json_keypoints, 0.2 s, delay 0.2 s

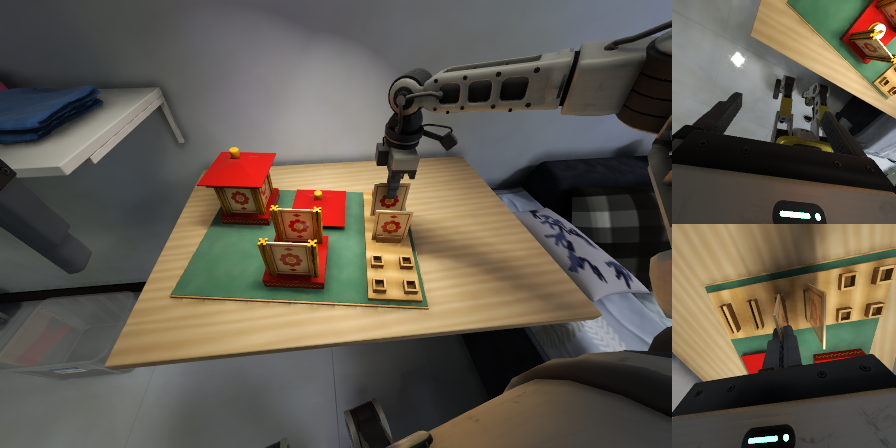R 487 -291 891, 0 0 -100, -95 32 0, 2. L 287 186 1089, 0 0 -100, 0 -100 0, 110. Base. Head -19 46. Camera 116 -27 1236, 66 -23 -72, -33 -94 0
{"right": {"points": [487.3, -290.6, 1010.8, 497.8, -294.3, 890.8, 476.8, -287.2, 890.8]}, "left": {"points": [287.0, 186.0, 1209.2, 287.1, 120.8, 1089.3, 286.9, 250.8, 1089.1]}, "base": [0.0, 0.0, 0.000], "head": [-0.338, 0.799]}

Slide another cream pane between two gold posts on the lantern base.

{"right": {"points": [478.3, -256.7, 1037.2, 487.8, -257.0, 917.2, 467.6, -256.2, 917.3]}, "base": [-0.1, 0.0, 0.000]}
